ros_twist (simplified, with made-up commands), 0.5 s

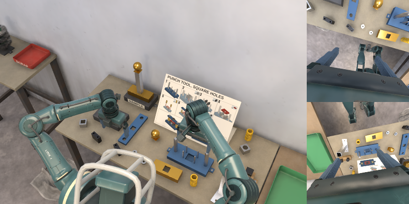R 403 -102 385, 0 0 -100, 0 100 0, 110. L 363 257 303, 0 0 -100, 0 -100 0, 110. Base. Camera -262 -350 1429, 56 36 -75, 49 -87 -5

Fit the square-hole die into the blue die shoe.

right_twist: {linear: {x: 0.000, y: 0.000, z: 0.000}, angular: {x: 0.00, y: 0.00, z: 0.00}}
right_gripper: {position: 0.110}
left_twist: {linear: {x: 0.000, y: 0.000, z: 0.000}, angular: {x: 0.00, y: 0.00, z: 0.00}}
left_gripper: {position: 0.110}
cmd_vel: {linear: {x: 0.232, y: 0.121}, angular: {z: -0.056}}
